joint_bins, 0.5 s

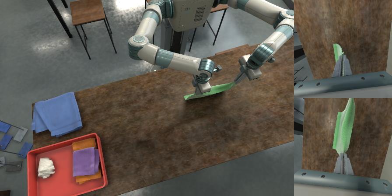R joints 111 33 -100 89 -70 89 -35, 650 -173 240, 0 7 -100, 100 -1 0, 4. L joints 102 22 -85 84 -78 97 -27, 652 74 241, -1 -7 -100, 100 0 -1, 4. Torso joints 734. Base. Camera 1034 -548 1238, -40 8 -91, 28 96 -4

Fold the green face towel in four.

141 115 132 93 139 149 110 4 143 116 134 93 134 146 108 7 129 128 128 128
